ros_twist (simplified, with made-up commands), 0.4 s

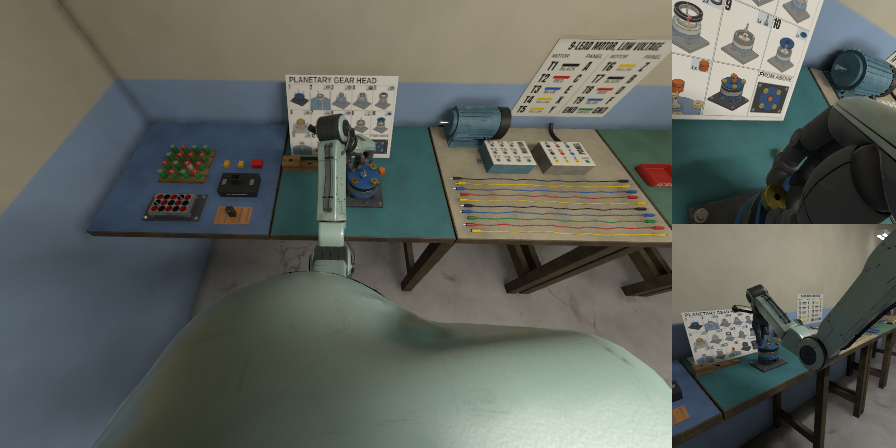R 657 -292 1004, -1 0 -100, 42 -91 0, 9, tips 16 40 148, 31 75 150, 7 63 145, -13 49 72. Base. Camera 91 -22 1652, 48 -17 -86, -33 -94 0

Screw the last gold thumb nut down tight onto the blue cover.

twist: {linear: {x: -0.001, y: -0.003, z: 0.001}, angular: {x: -0.01, y: -0.01, z: 0.02}}
gripper: {position: 0.033}
thumb: {thumb_x: 0.008, thumb_y: -0.013, thumb_z: 0.004}
index: {index_x: 0.000, index_y: 0.017, index_z: 0.004}
middle: {middle_x: 0.000, middle_y: 0.024, middle_z: 0.005}
ring: {ring_x: 0.000, ring_y: -0.003, ring_z: 0.015}
cmd_vel: {linear: {x: 0.001, y: 0.000}, angular: {z: 0.003}}
